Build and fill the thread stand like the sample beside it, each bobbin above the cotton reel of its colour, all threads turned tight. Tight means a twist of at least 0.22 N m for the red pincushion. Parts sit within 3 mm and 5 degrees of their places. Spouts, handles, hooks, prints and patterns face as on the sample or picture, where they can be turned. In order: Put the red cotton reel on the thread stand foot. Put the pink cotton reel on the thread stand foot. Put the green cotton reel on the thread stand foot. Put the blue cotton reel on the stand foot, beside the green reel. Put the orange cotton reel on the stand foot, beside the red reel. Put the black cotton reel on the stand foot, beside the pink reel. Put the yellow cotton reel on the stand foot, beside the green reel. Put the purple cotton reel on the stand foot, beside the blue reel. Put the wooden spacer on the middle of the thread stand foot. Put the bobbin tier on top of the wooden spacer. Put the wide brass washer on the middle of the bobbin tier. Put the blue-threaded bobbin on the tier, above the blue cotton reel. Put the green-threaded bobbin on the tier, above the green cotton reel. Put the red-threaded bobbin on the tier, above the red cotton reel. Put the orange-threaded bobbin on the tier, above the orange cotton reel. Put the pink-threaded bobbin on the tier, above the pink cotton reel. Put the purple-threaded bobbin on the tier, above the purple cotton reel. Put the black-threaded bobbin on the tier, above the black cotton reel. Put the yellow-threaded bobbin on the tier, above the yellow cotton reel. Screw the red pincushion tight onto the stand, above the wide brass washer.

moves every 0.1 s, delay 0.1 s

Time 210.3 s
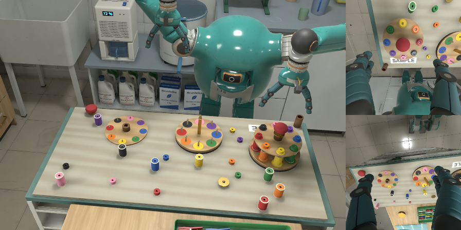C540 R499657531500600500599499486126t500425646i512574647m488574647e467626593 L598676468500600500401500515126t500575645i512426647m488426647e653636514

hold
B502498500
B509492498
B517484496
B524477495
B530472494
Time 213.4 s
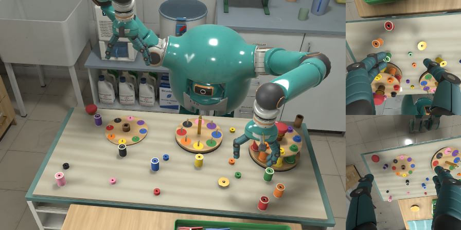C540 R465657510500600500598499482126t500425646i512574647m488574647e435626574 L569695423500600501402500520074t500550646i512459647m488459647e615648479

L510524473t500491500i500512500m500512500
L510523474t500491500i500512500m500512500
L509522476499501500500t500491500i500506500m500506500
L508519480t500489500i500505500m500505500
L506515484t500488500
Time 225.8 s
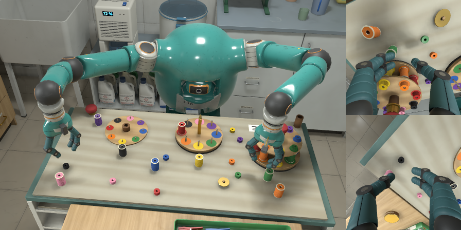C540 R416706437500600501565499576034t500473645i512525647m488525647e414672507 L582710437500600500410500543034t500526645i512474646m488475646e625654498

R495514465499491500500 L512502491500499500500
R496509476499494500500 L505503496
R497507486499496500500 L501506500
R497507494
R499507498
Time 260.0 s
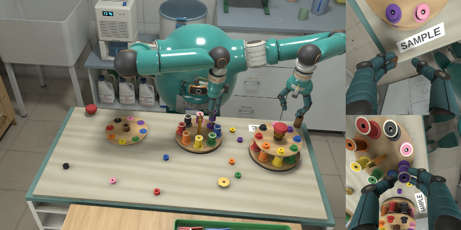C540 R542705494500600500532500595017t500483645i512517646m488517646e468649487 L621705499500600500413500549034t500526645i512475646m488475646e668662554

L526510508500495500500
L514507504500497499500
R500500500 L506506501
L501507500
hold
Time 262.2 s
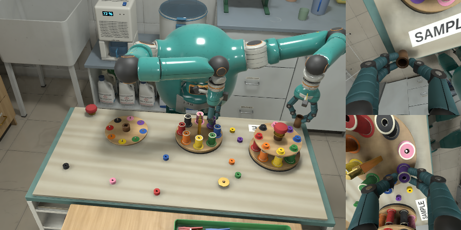C540 R542713494500600501532499595017t500483645i512517646m488517646e468654485 L628716501500600500410500544018t500517644i512482646m488482646e669665563

R500501500500499500500t500502499i500498499m500498499 L497497499t500484494
Rt500499500i500501500m500501500 L492494498
Rt500498500i500502500m500502500 L482491497t500485494m500513496
Rt500497500i500503500m500504500 L473488496
R500499500t500496500i500504500m500505500 L464486494501499501500i500512496m500512496
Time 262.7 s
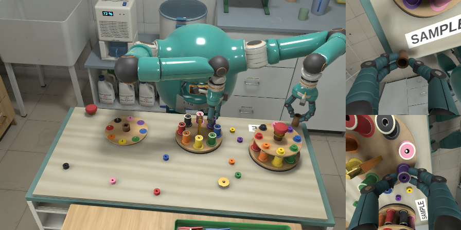C540 R542713494500600501531499595021t500480645i512519646m488519646e468654485 L622713500500600500410501544018t500518644i512483646m488482646e668663556

R500496500t500494500i500507500m500506500 L458486493t500486494
R500490500i500505500 L455487493e484483459
R500485500t500496500i500504500m500503500 L454487493t500486495m500511496e480480460
R499483500t500497500m500503500 L454486493i500511496e476480460
R497482499i500502500 L454487492e474482461
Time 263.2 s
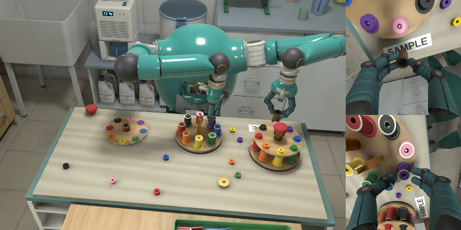C540 R542708494500600501531499595034t500474645i512525646m488525646e468651487 L599705496500600500410500543018t500518645i512483646m488482646e659654534

R491475499500498500500 L454486492e470481463
R484468499500495500500 L454486493t500487495e467482466
R474469499500491500500 L453486493e465483468
R464477499500488500500 L453487493i500510497m500510497e463483471
R456491499500486500500 L454486492500499500500
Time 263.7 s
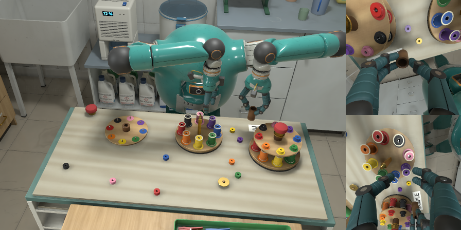C540 R533694494501600500522500598038t500472645i512527646m488527646e457647491 L573698492500600500410500543018t500518645i512483646m488482646e641644515

R451504498500484501500 L454487492
R449513498500483501500 L454487493
R449516498500483500500 L454486493e458487484
R449517498500482500500 L455486492t500488496e457488487
R449517499500482501500 L456487492e457490489
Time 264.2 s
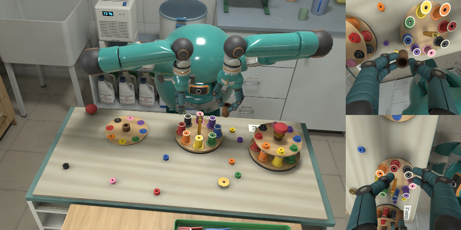C540 R506698492501600500491500600038t500472645i512527646m488527646e430656499 L548690487500600500409500542018t500518645i512482646m488482646e617637504

R448518498500483501500 L461489494t500489496e462493492
R448518498500483501500 L467491495i500509497m500509497e468495495
R448517499500482501500 L477493496
R449516498500482500500 L487496498
R454516498500484500500 L495502499
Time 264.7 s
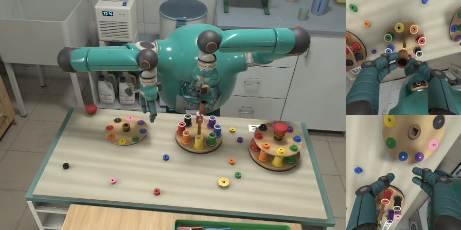C540 R477708491500600500459500591038t500472645i512527646m488527646e407664520 L530685484500600500409500542018t500518645i512483646m488482646e602635501

R460514499500486501500 L499506499
R472509499500490501500 L500506500
R483506499500494500500 L500504500t500490496
R492506499500497500500
R498507500 Lm500508497
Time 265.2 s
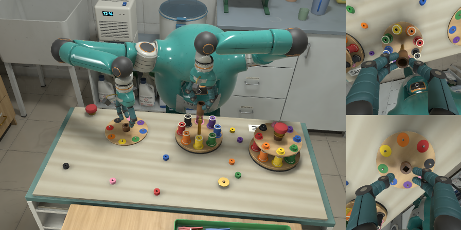C540 R461714491500600500442500582038t500472645i512527646m488527646e400664534 L530687483500600500409500542018t500518645i512483646m488482646e602636501

Lt500489496
hold
R500500500
hold
R500501500 L500501500
R499505501 L501505500
R498510502t500503500i500497500m500496500 L501509500499500499500
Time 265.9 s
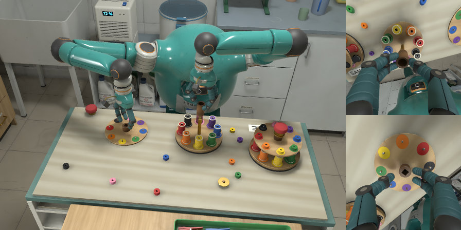C540 R461716491500600500442500581038t500472645i512527646m488527646e400665534 L530688483500600500409500542018t500518645i512483646m488482646e602636500

R498513502t500503499i500499500m500498500 L501510500
R499512501t500509498i500494499m500494499 L500509500
R500508500t500504500i500494500m500494500 L500509500
R500504499t500503501i500491501m500496501 L500511500
R500502500t500497501i500497501m500497501 L500519500
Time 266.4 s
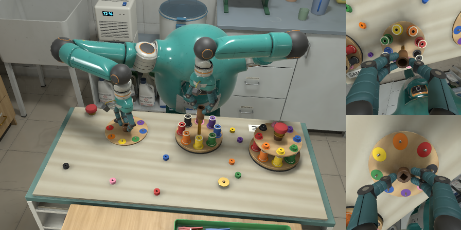C540 R460721491500600500442500581026t500478645i512521646m488521646e400665535 L530693484501600499409501542018t500518645i512483646m488482646e602638499

Ri500502500m500496500 L500527500
Rt500504499i500497499m500497499 L501530500e501509494
Rt500512497i500492498m500493498 L500530500e500508495
Rt500513496i500490497m500493497 L500524500
Rt500512496i500491497m500492497 L500518500
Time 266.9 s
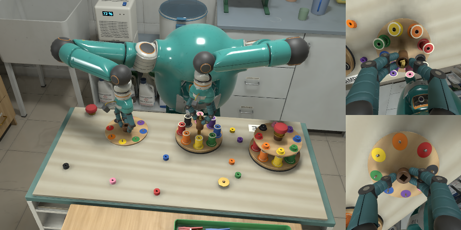C540 R460721491500600500442500581022t500479645i512519646m488518646e400665535 L530708484501600499410501543018t500518645i512483646m488482646e602643496

Rt500513495i500489496m500490496 L500510500
Rt500515494i500487496m500489496 L500506500
hold
Rt500516494i500486496m500488496
Rt500517494
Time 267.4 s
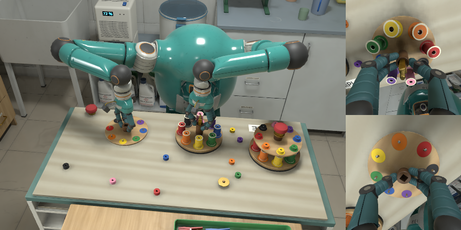C540 R460721491500600500442500581020t500480645i512518646m488517646e400665535 L530712483501600499409501542018t500518645i512483646m488482646e602644495

hold
Rt500517493i500486495 Lt500491497i500507498m500507498
L500500500501499500500t500497499i500502499m500502499
L500501500501498500500t500501500i500499500m500499500
R502497499 Lt500502500i500498500m500498500
R505494499 L500500500t500503500i500497500m500497500
R510490499 L500499500t500504500i500496500m500496500
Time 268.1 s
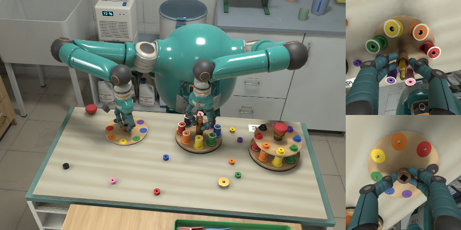C540 R461721491500600500442500581020t500480645i512518646m488517646e400665534 L530712484501600500409501541023t500520645i512481646m488480646e602644495

R515487498 L500496500t500505500i500495500m500495500
R522483497500499500500t500519492i500484494m500486495e510497477 L500490500t500504500
R527480497 L500485500t500504500i500496500m500496500
R531479497 L501485498500501500500t500507500i500493500m500493500
R533480496 L501489493
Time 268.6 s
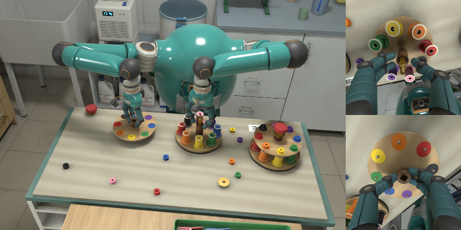C540 R472712490500600500441500581020t500480645i512518646m488517646e407664521 L530707483501600500409501541035t500527645i512475646m488474646e603643496

R534480495 L500492484
R534479496500499500500 L500494475
R534479496 L500500465e494507495
R533480496 L502506458499499501500e493510493
R533480496 L505511454e492514491
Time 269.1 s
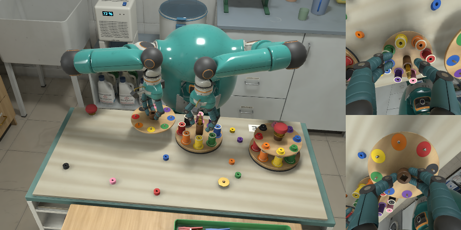C540 R490700488500600500440500580020t500480645i512518646m488517646e422660503 L530704470501600500409501542045t500532645i512469646m488469646e600646494

R534480496500499500500 L509513453e493516491
R535483496 L513514453500499500500e494518491
R535485496 L516514454e494517492
R536489496 L519514456499499500500
R537492496e534484490 L522513458
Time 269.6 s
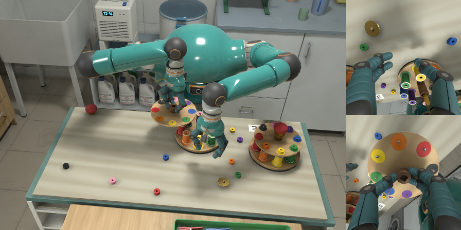C540 R509691486499600500440499580020t500480645i512518646m488517646e441654493 L537712445500600501408500540045t500532645i512469646m488469646e596655489

R536495496500499499500e530482495 L522512464
R533498496e529487495 L520509470499499500500
R527501497 L514507479
R521501497499499500500 L508504488
R513501498 L503505495
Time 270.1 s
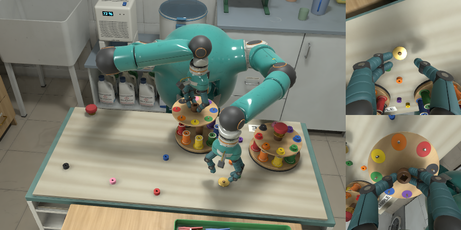C540 R527690484500600500439500579020t500480645i512518646m488517646e456649490 L548717429500600500408500539045t500532645i512469646m488469646e594661487

R507501500 L501506498
R502504500
R500506500
R500506500 L499500500
R500504500
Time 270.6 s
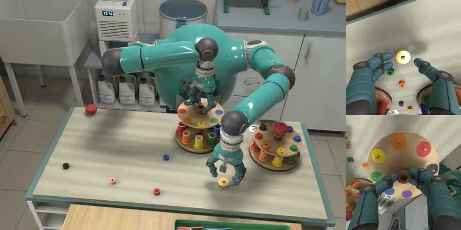C540 R529692484500600500438500579020t500480645i512518646m488517646e457650489 L548719428500600500408500539045t500532645i512469646m488469646e594662487

hold
hold
hold
R500500501500502501500 L500505501
R501501501500503502500 L501510501500500501500t500497500i500503500m500503500
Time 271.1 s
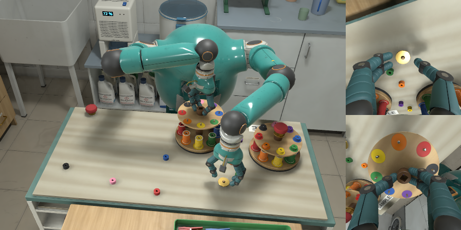C540 R529693484499600500439500580020t500480645i512518646m488517646e457650489 L548719428500600500408500539045t500532645i512469646m488469646e594662487

R501504500t500518493i500483493m500487496 L501513500t500496500
R501508500 L501512500t500497500
R500510500 L499508500t500491500i500510500m500510500
R499510500 L500504500t500496499i500503499m500503499
R500509500 L500502500t500487497i500510498m500510498
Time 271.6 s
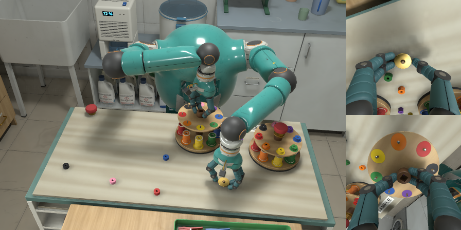C540 R530697484498600500440499580020t500480645i512518646m488517646e458651488 L548724428500600500408500539032t500525645i512476646m488475646e596665486

R500508500 Lt500479492i500516495m500516495
R500509500 Lt500477490i500518494m500519494
R500510500 Lt500478491i500518494m500519494
R500510500
R500510500
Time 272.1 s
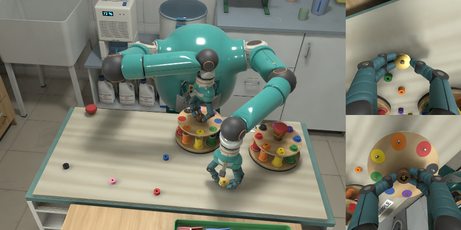C540 R530702484498600500441499580020t500480645i512518646m488517646e457654487 L548724428500600500408500539027t500521644i512478646m488476646e595665486

R500508500
R500505500
R500502500
hold
R500501500501500500500
hold
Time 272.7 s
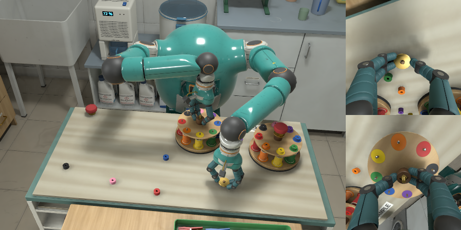C540 R530704484498600500441499580020t500480645i512518646m488517646e457655487 L548724428500600500408500539027t500521644i512478646m488477646e595665486

Rt500513495i500488495m500491497
R500502500t500504499i500496499m500497499
Rt500499500i500501500m500501500 L500500500
R500502500t500498500i500502500m500502500 L500494500
Rt500497500i500503500m500503500 L500487501
R500499500t500496500i500504500m500504500 L500487502
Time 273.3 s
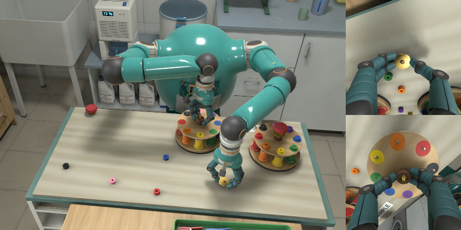C540 R530705484498600500441498580025t500477645i512520646m488519646e457656486 L548722428500600500408500539027t500521644i512478646m488477646e595664486

R500496500t500494500i500506500m500508500 L500492505
R500489500t500496500 L500493510
R499483500t500501500i500500501m500501500 L500491516
R496486497500498500500i500498500 L500488522
R492493492500496500500i500498500 L499485526
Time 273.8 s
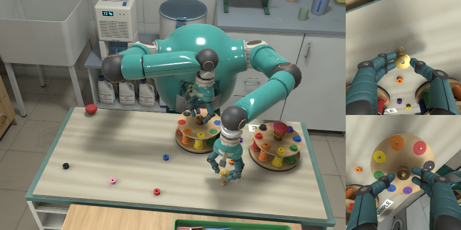C540 R529699483498600500440499580033t500474645i512524647m488525646e457653487 L548717435500600499408500539027t500521644i512478646m488477646e601659488

R483498483500493500500 L499484530
R474502475500489500500 L498484532e515482510
R468508470500486499500 L496484532501499500500
R465514467500484499500e472515505 L494484532
R465521466500485500500e474516505 L493484532
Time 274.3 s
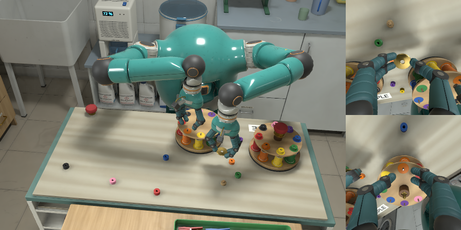C540 R515702470499600500424499565031t500475645i512524647m488524646e445659489 L546708452499600499407500538027t500521644i512478646m488477646e609650493

R468527468500486500500e478518504 L491485532
R472529473500487500500 L489485531
R476527478500489500500 L487486531
R484520485499492500500 L485486530
R491514491499496499500 L483488530
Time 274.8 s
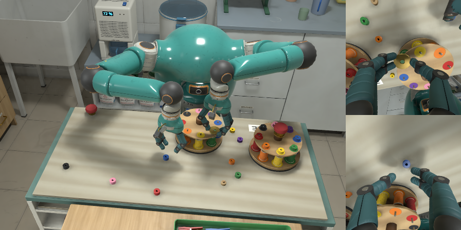C540 R501716456500600500412500547031t500475645i512524647m488524646e436668490 L539700469499600500407500538027t500521644i512478646m488477646e609643497

R496510496 L484490528
R499508499 L484490525
L486492520e489490504
L489495516e491491504
L493497510
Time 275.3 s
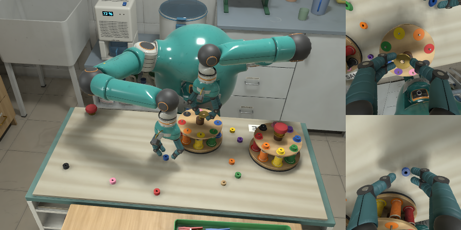C540 R500719455500600500411500546031t500475645i512524647m488524646e435670491 L531695482500600500407500538027t500521644i512478646m488477646e604638499

L496499506
L498502503501500500500
L499506501
L500506500
L500504500
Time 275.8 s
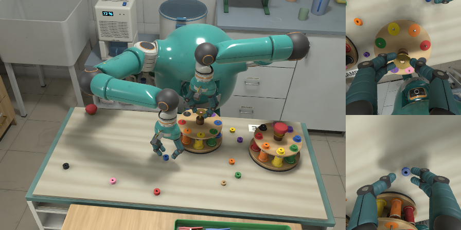C540 R500719455500600500411500546031t500475645i512524647m488524646e435670491 L530697484500600501407499538027t500521644i512478646m488477646e603639499

hold
hold
hold
R500504500 L500502499
R499508500500499501500t500502500i500498500m500498500 L499504498
R499510500t500503499i500497499 L499505499
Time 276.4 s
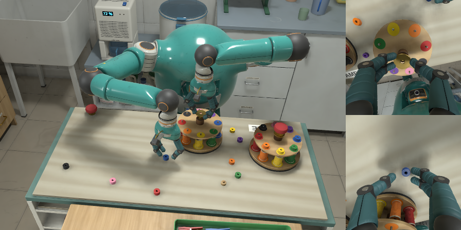C540 R500721455500600500411500545030t500476645i512523647m488523646e435670490 L530698483499600501407499538027t500521644i512478646m488477646e603639498

R500508500500500500500t500502500i500497500m500497500 L499505499
R500505500t500504500i500495500m500495500 L500507500
R500503500t500507500 L500508500
R500502500t500504500i500495500m500495500 L500507500
R500502500t500504500i500495500m500495500 L500505500
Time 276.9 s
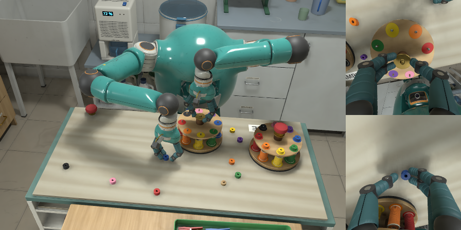C540 R500723455500600500411500545018t500482645i512518647m488518646e435672490 L530702483500600501407499538027t500521644i512478646m488477646e603641497

Rt500504501i500495500m500495500 L500503500
hold
Rt500504499i500496499m500495499
Rt500508496i500493497m500493497
Rt500507496
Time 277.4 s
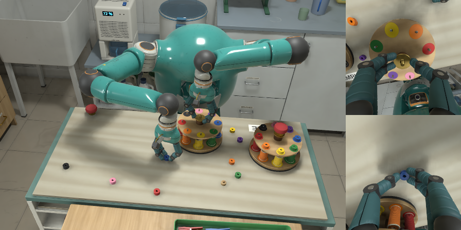C540 R500723455500600500411500545011t500486645i512514646m488514646e435672490 L530702483499600501407499538027t500521644i512478646m488477646e603641497

Rt500506497i500494498m500495498
Rt500509497i500492498m500493498 Lt500484494i500514496m500514496
Rt500512496i500490497m500491498 L500500500499499500500t500494498i500505499m500505499
Rt500513495m500491497 L500500500499498500500t500501500i500499500m500499500
Rt500511495m500492497 Lt500502500i500498500m500498500
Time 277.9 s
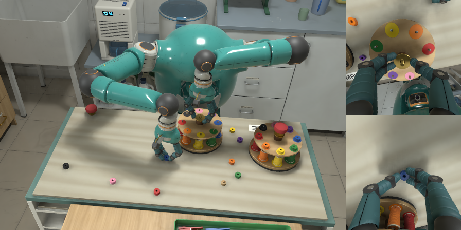C540 R500723455500600500411500545009t500486645i512513646m488512646e435672490 L530702483500600500407500537029t500523645i512477646m488476646e603641497

Rt500510496i500492497m500493497 Lt500503500i500497500m500497500
Rt500508497m500494498 L500499500t500503500i500496500m500496500
Ri500493497m500495498 L500497500t500507500i500494500m500494500
Rt500507497 L500490500m500496500
R500500500i500494498 L501485499t500497501i500504501m500504501
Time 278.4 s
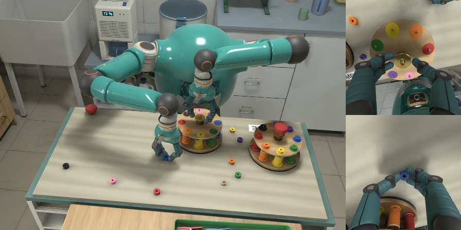C540 R500724455500600500411500545009t500486645i512513646m488513646e435672490 L530700483500600500407500536042t500530645i512471646m488470646e603640498

R500497500 L504488494500501500500t500496501i500504501m500504501
R501493500 L508495488i500505500m500504500
R503487501 L514500477e507504499
R505482503500499500500 L520503467t500494499i500505499m500505499e510506498
R509477505 L525507460t500498500i500502500m500501500
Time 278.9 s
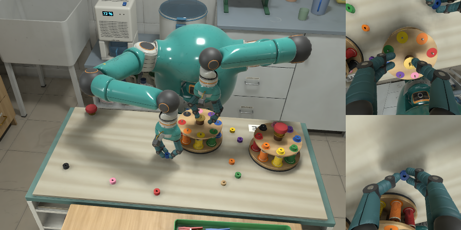C540 R501718456500600500411500545010t500486645i512513646m488513646e436669490 L536698474499600500407500537032t500525646i512476646m488475646e606641498

R514474507500499500500 L528512457t500494498i500504499m500504499
R518474510500498500500 L529517456t500502500i500499500m500501500
R521474512500498500500 L528519456
R524476514501498500500 L526522457t500503501
R526478515501497500500 L525524459
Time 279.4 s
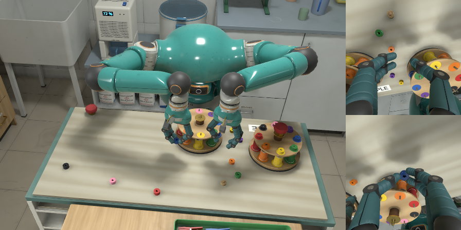C540 R511704462500600500409500542010t500486645i512513646m488513646e444663488 L551707450499600500407499537030t500524645i512477646m488477646e612651494

R528481516500497500500 L522524465500499500500e500514494
R529484517500497500500 L518523471
R530488517500497500500 L511518482
R531492518500497500500e525489497 L506514491499500499500
R532495519500497499500 L503510496
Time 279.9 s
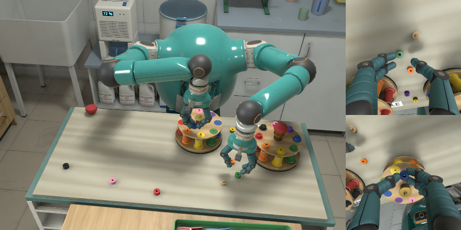C540 R527696471499600500407499537010t500486645i512513646m488513646e457657486 L560718437500600501407500536030t500525645i512477646m488477646e611658491

R532498519500497499500 L501507499
R530503518500497500500 L500504500
R528505516500497500500
R523506513500497500500
R517506510
